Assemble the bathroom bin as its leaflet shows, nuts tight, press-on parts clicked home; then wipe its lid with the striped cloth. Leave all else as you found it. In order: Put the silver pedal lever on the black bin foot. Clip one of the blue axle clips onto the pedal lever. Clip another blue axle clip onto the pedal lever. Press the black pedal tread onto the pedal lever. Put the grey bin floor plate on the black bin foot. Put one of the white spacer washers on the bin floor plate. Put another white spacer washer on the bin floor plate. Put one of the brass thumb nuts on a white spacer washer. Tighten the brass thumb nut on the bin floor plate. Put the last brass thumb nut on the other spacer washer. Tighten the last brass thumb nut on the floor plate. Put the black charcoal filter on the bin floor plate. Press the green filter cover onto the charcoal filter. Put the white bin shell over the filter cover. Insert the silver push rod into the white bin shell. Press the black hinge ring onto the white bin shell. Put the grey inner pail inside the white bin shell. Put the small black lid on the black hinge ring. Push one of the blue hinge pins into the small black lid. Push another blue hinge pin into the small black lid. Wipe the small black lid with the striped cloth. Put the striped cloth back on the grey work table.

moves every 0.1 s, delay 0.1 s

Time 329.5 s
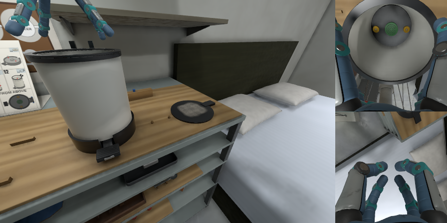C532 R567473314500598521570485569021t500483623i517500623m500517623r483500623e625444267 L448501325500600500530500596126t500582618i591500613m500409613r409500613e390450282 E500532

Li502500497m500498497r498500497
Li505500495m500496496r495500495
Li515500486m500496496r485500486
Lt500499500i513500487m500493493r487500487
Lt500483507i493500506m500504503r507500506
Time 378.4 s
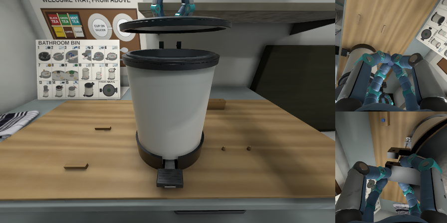C532 R501495342501597525430518431022t500492615i528500622m500527622r482500620e564454296 L431473313500598521406493533005t500509622i510500622m500490622r491500622e375431258 E500532

hold
hold
hold
hold
hold
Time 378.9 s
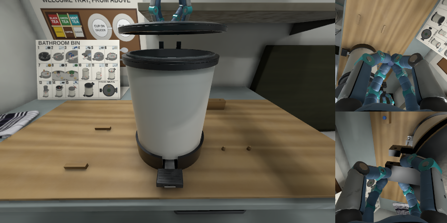C532 R501495342501597526430519431022t500492615i528500622m500527622r482500620e564454296 L431473313500598521406493533005t500509622i510500622m500490622r491500622e375431258 E500532

hold
hold
hold
hold
hold
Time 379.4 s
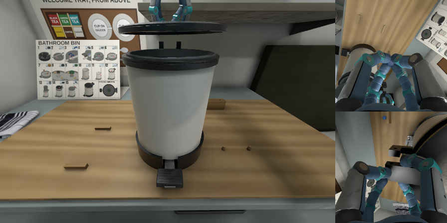C532 R501495342501597526430519431022t500492615i528500622m500527622r482500620e564454296 L431473313500598521406493533005t500509622i510500622m500490622r491500622e375431258 E500532

hold
hold
hold
hold
hold
